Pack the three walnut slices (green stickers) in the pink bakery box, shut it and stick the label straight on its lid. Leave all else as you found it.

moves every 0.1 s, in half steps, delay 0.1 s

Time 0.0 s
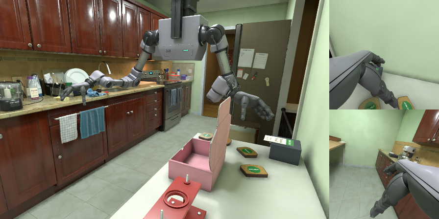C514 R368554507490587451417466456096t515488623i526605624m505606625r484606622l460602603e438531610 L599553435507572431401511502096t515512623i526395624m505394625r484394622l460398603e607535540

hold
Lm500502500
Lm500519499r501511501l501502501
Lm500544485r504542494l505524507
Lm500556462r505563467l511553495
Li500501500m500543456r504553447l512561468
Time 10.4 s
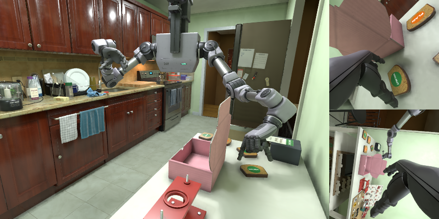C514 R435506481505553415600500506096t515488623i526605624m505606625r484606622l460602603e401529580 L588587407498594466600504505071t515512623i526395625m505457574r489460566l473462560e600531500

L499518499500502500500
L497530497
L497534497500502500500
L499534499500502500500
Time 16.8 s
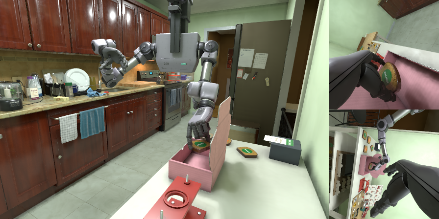C514 R435506481505553415600500506096t515488623i526605624m505606625r484606622l460602603e401529580 L537577410519594472575504566057t515502625i525405626m505455563r488458556l472461551e558547516

L515578495
L507572498
L500556500
L500534500
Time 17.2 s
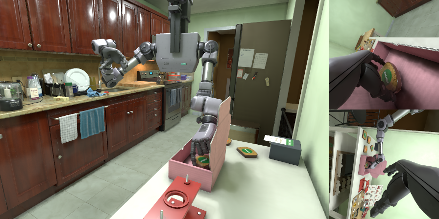C514 R435506481505553415600500506096t515488623i526605624m505606625r484606622l460602603e401529580 L540593409519594472575504566057t515502625i525405626m505455563r488458556l472461551e560548516

L500516500
hold
hold
hold
hold
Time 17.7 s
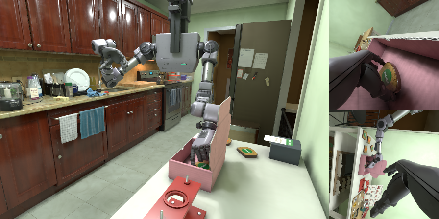C514 R435506481505553415600500506096t515488623i526605624m505606625r484606622l460602603e401529580 L540596409519594472575505566057t515502625i525405626m505455563r488458556l472461551e560548517

hold
L497498500
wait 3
L500502500t501496501i500504501
L500504500t501500500i500501500
Lt500501500i500499500
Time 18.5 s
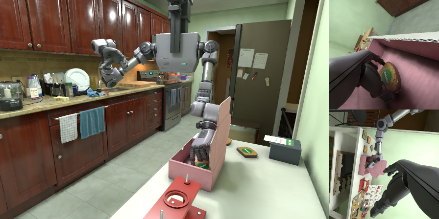C514 R435506481505553415600500506096t515488623i526605624m505606625r484606622l460602603e401529580 L539596409519594472575505566057t515502625i525405626m505455563r488458556l472461551e560548517

hold
Lt499501500i500499500
Li500499500
Lt500505499i501495499m500500501
Lt501507499i501494499m500501505r500501505l500501504
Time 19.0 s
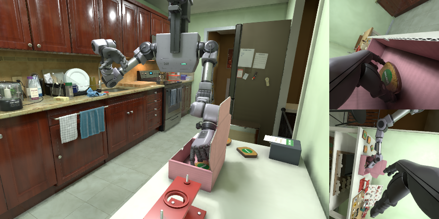C514 R435506481505553415600500506096t515488623i526605624m505606625r484606622l460602603e401529580 L539597409519594472575505566062t514505624i525401626m505455563r488458556l472461551e560548517

Li501494499m500500506r500502506
Lm500500506r500502508l500501505
Lm500500506l500501505
L500498500t500501500m500501505r500500504
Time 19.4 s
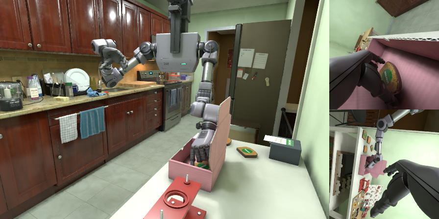C514 R435506481505553415600500506096t515488623i526605624m505606625r484606622l460602603e401529580 L539597409519594472575505566070t515511623i526396625m505456570r489460564l473462556e560548517

L500484500
L500464500m500500502l500500501
L497436503l500500501
L495410506
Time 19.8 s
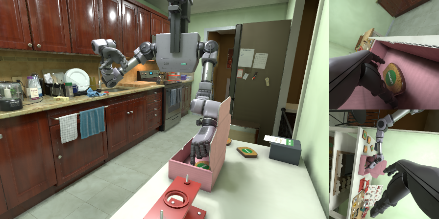C514 R435506481505553415600500506096t515488623i526605624m505606625r484606622l460602603e401529580 L539591409519594471575505566071t515512623i526396625m505457574r489460566l473462559e560548517

L495406528
L502416557500502500500
L529448590501506501500
L559484607503510500500
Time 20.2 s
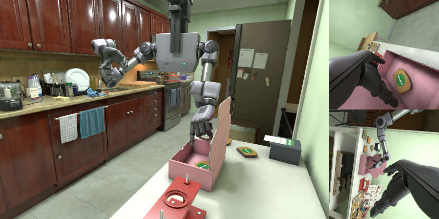C514 R435506481505553415600500506096t515488623i526605624m505606625r484606622l460602603e401529580 L541571421518594470576506565071t515512623i526396625m505456574r489460566l473463560e560553524

L576502615501510499500
L578504613500510500500
L578504616501512501500
L580504613503512500500
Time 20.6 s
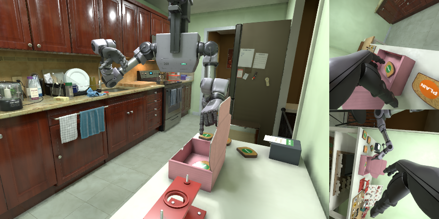C514 R435506481505553415600500506096t515488623i526605624m505606625r484606622l460602603e401529580 L557571446516594469581506558071t515512623i526396625m505456574r489460566l473463560e582561544

L581510586503514500500
L583514555503516500500
L590520526503522500500
L597530484501528501500
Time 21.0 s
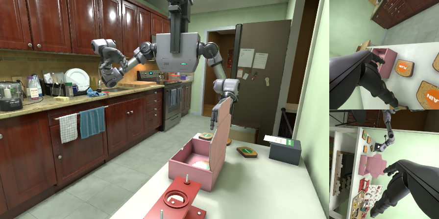C514 R435506481505553415600500506096t515488623i526605624m505606625r484606622l460602603e401529580 L573573459514594468587504550071t515512623i526396625m505456574r489460566l473463560e613554555

L603536448501530501500
L606534430501530501500
L591534437499526501500
L558540461499516501500
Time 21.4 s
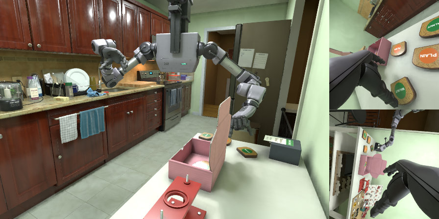C514 R435506481505553415600500506096t515488623i526605624m505606625r484606622l460602603e401529580 L597581446505594466596505527071t515512623i526396625m505456574r489460566l473463560e643526544

L522540485500506500500
L503524497
L500508500
hold
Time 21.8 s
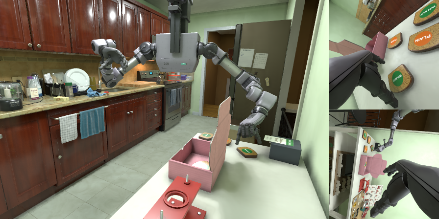C514 R435506481505553415600500506096t515488623i526605624m505606625r484606622l460602603e401529580 L600587444504594466597505524071t515512623i526396625m505456574r489460566l473463560e640530542

hold
hold
L500510500500502500500t500499500i500501500
L500522500500504500500t500496501i500504501
L500526500500504500500t500495501i500505500
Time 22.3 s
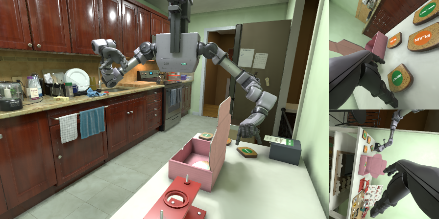C514 R435506481505553415600500506096t515488623i526605624m505606625r484606622l460602603e401529580 L600588445504594466597505524070t515512623i526397625m505456574r489460566l473463560e639530542

L501526499t500493501
L501528499500502500500t499493501
L500526500t499494500i500497498
L499524501t500495500
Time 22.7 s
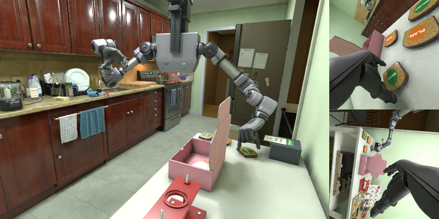C514 R435506481505553415600500506096t515488623i526605624m505606625r484606622l460602603e401529580 L600594444503594466598505521057t515504624i525406628m505456574r489460566l473463560e635535542

L500522500t500496500i500496498
L500512500t500495500i501491498
Lt500495500
L500500500t500495500
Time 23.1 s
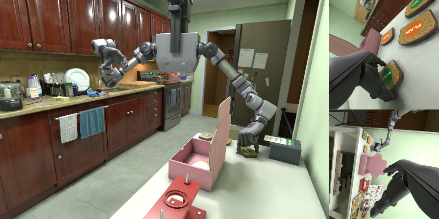C514 R435506481505553415600500506096t515488623i526605624m505606625r484606622l460602603e401529580 L600598444503594466598505521053t515498624i525403627m505456574r489460566l473463560e633537542

Lt500495500
R500500500 Lt500495500
Lt500496500
Lt500496500
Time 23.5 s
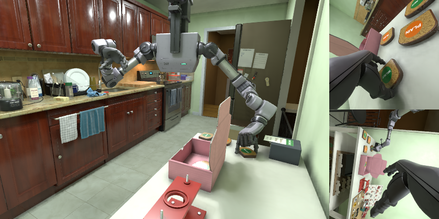C514 R435506481505553415600500506096t515488623i526605624m505606625r484606622l460602603e401529580 L600598444503594466598505521050t515492624i525399626m505456574r489460566l473463560e633537542

Lt500496500
hold
Lt500497500
Lt500497500
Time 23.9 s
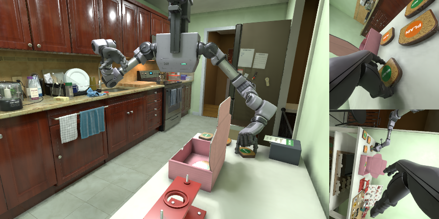C514 R435506481505553415600500506096t515488623i526605624m505606625r484606622l460602603e401529580 L600598444503594466598505521046t515489624i525399626m505456574r489460566l473463560e633537542

hold
Lt500498500
Lt500498500
hold
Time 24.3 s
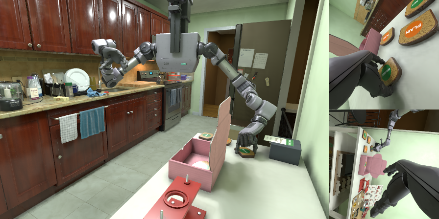C514 R435506481505553415600500506096t515488623i526605624m505606625r484606622l460602603e401529580 L600598444503594466598505521043t515486624i525399626m505456574r489460566l473463560e633537542

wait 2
Lt500499500
hold
Lt500501500i500501500
Lt500497500i500506502m500500498r500500498l500500498
Lt500494499i499507502m500500497r500500497
Lm500500497l500500497
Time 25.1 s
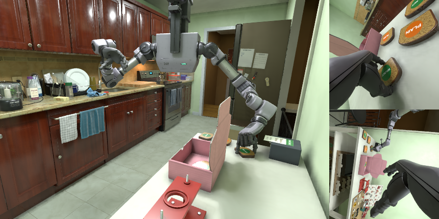C514 R435506481505553415600500506096t515488623i526605624m505606625r484606622l460602603e401529580 L600598444503594466598505521041t515486624i525402627m505456573r489460564l473462558e633537542

Lm500500497r500500497
Lm500500497r500500497l500500498
Lm500500497l500500498
Lm500500497r500500497l500500498
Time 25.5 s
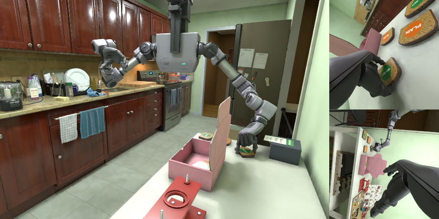C514 R435506481505553415600500506096t515488623i526605624m505606625r484606622l460602603e401529580 L600598444503594466598505521040t515484624i525402627m505456568r489460560l473462555e633537542

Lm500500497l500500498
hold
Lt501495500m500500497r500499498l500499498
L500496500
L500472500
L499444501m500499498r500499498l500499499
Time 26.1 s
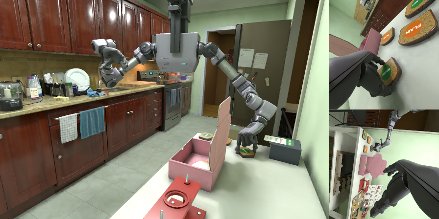C514 R435506481505553415600500506096t515488623i526605624m505606625r484606622l460602603e401529580 L600597445503594466598505521040t515484624i525402627m505456564r488459558l473462553e634536542

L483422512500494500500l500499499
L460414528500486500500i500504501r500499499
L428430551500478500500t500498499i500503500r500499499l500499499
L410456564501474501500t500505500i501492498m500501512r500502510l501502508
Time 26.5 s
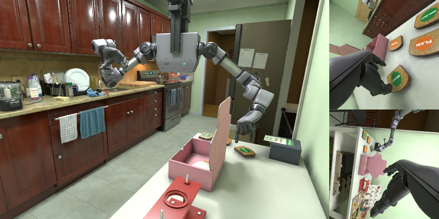C514 R435506481505553415600500506096t515488623i526605624m505606625r484606622l460602603e401529580 L594580449506594466596504528034t516480624i525406628m505455563r488458556l472461552e643527547

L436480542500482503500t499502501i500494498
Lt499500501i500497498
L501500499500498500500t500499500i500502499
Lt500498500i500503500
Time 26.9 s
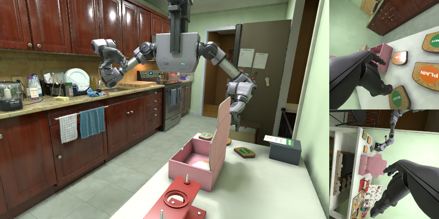C514 R435506481505553415600500506096t515488623i526605624m505606625r484606622l460602603e401529580 L583576456509594467592505538037t515482625i525402626m505457574r489460565l473463559e639533552

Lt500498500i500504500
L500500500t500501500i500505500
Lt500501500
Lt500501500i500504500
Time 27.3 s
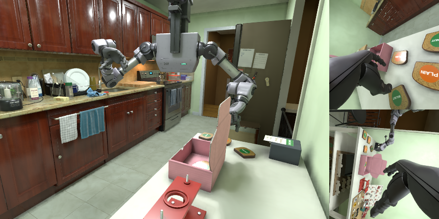C514 R435506481505553415600500506096t515488623i526605624m505606625r484606622l460602603e401529580 L583576456509594467592505539033t515480624i525408626m505456575r489460566l473463560e639533552

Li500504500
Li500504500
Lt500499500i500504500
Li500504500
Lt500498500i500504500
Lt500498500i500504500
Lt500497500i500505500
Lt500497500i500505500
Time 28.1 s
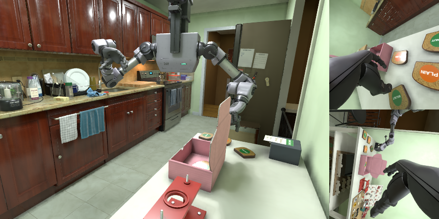C514 R435506481505553415600500506096t515488623i526605624m505606625r484606622l460602603e401529580 L583576456509594467592505539027t515479625i524417626m505456575r489460566l473463560e639533552

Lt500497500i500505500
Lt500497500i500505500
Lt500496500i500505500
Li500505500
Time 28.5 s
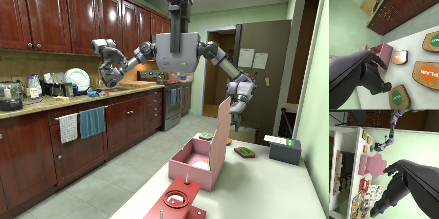C514 R435506481505553415600500506096t515488623i526605624m505606625r484606622l460602603e401529580 L583576456509594467592505539021t515476625i523423626m505456575r489460566l473463560e639533552

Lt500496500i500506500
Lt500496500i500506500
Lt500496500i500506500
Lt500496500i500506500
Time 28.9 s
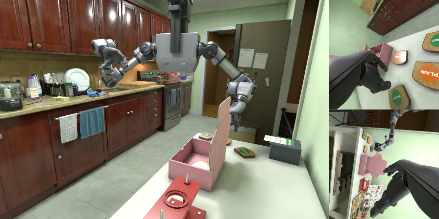C514 R435506481505553415600500506096t515488623i526605624m505606625r484606622l460602603e401529580 L583576456509594467592505539013t515471625i522430626m505456575r489460566l473463560e639533552

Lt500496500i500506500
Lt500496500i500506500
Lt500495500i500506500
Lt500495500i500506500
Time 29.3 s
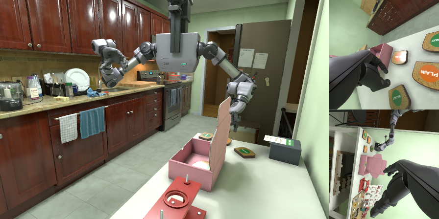C514 R435506481505553415600500506096t515488623i526605624m505606625r484606622l460602603e401529580 L583576456509594467592505539004t515466625i522437626m505456575r489460566l473463560e639533552

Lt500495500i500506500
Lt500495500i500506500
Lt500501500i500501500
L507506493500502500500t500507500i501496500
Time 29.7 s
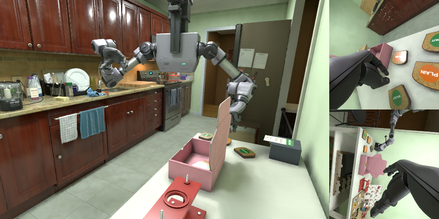C514 R435506481505553415600500506096t515488623i526605624m505606625r484606622l460602603e401529580 L583576456509594467592505539000t515461625i521444626m505456575r489460566l473463560e639533552

L518514484500504500500t500511500i501491500
L523518478500504500500t500512500i501489500
L527518476500504500500t500512500i501488500
L527520476500506500500t500512500i501488500
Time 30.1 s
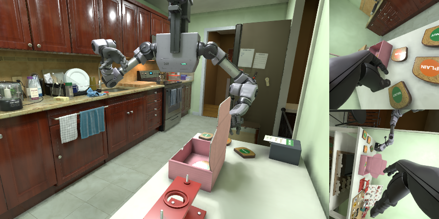C514 R435506481505553415600500506096t515488623i526605624m505606625r484606622l460602603e401529580 L587579453508594467593505536011t515472625i522435626m505456575r489460566l473463560e639532549

L527520476500506500500t500512500i501488500
L526520475500506500500t500512500i501489500
L526520475500506500500t500512500i501489500
L523518478500504500500t500512500i501489500
